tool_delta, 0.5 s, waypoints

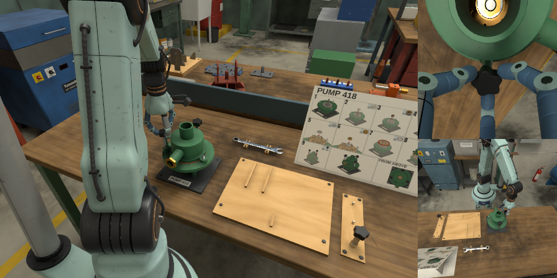R -164 488 679, 0 100 1, -54 1 -84, 29, tips 0 -22 145, 21 10 146, -19 11 146. Base. Camera 653, -1 61 79, 100 2 0

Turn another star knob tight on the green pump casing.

R499499499500500628485t500512495i480492491m517489491
